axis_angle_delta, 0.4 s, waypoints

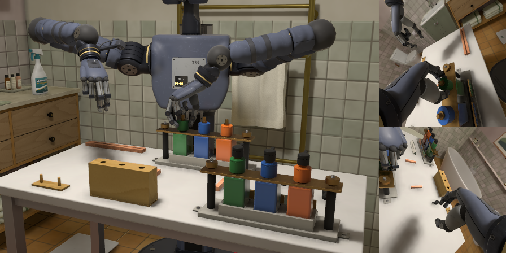R 472 -211 1042, 0 0 -100, 86 51 0, 39, tips 15 20 124, 24 73 125, 6 74 126, -10 41 66, -22 39 60. L 412 24 984, 1 0 -100, -12 99 0, 26, tips 14 -26 124, 24 -69 126, 6 -67 125, -10 -43 56, -22 -41 51. Base. Camera 1655 211 1277, -96 -13 -24, -13 99 0

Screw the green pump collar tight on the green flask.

right position: -0.1 0.0 0.1; gripper: 3.9; thumb: 0.0 0.0 0.0; index: 0.0 0.0 0.0; middle: 0.0 0.0 0.0; ring: 0.0 0.0 0.0; little: 0.0 0.0 -0.1
left position: -0.3 0.3 0.0; rotation: 0.01 0.01 -1.00 42.6; gripper: 1.1; thumb: 0.3 -1.9 -0.6; index: -0.2 1.3 -0.4; middle: 0.0 1.1 -0.5; ring: 0.0 0.0 0.0; little: 0.1 0.1 0.1
base: 0.0 0.0 0.0
